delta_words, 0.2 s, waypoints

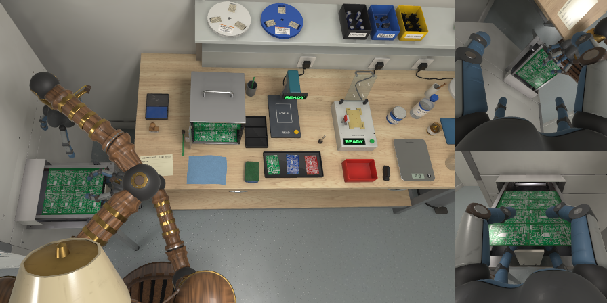R -470 1543 434, -96 28 -3, 17 68 71, 89, tips 0 -55 179, 54 0 179, 0 54 178, -54 0 178. L -483 1237 588, 0 100 0, 100 0 3, 195, tips 0 110 179, 110 0 179, 0 -110 179, -110 0 179. Camera 1574, 7 92 38, 100 -7 0

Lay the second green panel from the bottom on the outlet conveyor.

R right 7 up 2 near 1 tipaway 0 open 10t500496500i505500500m500505500r495500500 L right 0 tipaway 0
